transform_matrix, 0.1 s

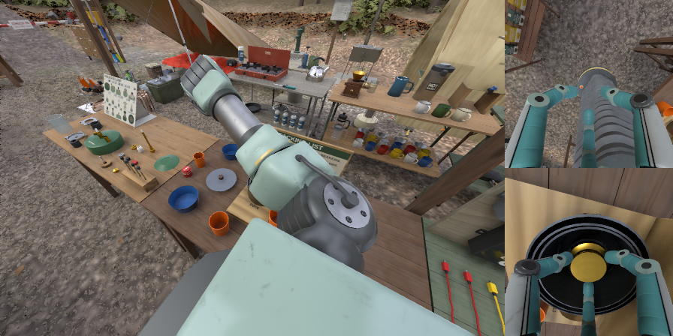R 265 -509 79, 0 0 -100, -30 -96 0, 56, tips 0 -35 145, 32 17 145, -31 17 146. L 353 330 384, 0 0 -100, 86 -50 0, 40, tips 0 28 147, 24 -14 147, -24 -14 147. Base. Head -59 45. Camera 67 -69 674, 36 -61 -71, -86 -51 0
right matrix: 0.955 -0.296 0.003 0.265 -0.296 -0.955 -0.001 -0.509 0.003 0.000 -1.000 0.079; gripper: 0.056; thumb: 0.000 -0.035 0.145; index: 0.032 0.017 0.145; middle: -0.031 0.017 0.146
left matrix: 0.503 0.864 -0.002 0.353 0.864 -0.503 0.001 0.330 0.000 -0.002 -1.000 0.384; gripper: 0.040; thumb: 0.000 0.028 0.147; index: 0.024 -0.014 0.147; middle: -0.024 -0.014 0.147
base: 0.000 0.000 0.000
head: -1.030 0.787

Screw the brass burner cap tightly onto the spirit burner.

right matrix: 0.998 0.061 0.001 0.265 0.061 -0.998 0.001 -0.509 0.001 -0.001 -1.000 0.079; thumb: 0.000 -0.036 0.145
left matrix: 0.503 0.864 -0.002 0.353 0.864 -0.503 0.000 0.330 -0.001 -0.002 -1.000 0.383; thumb: 0.000 0.027 0.147
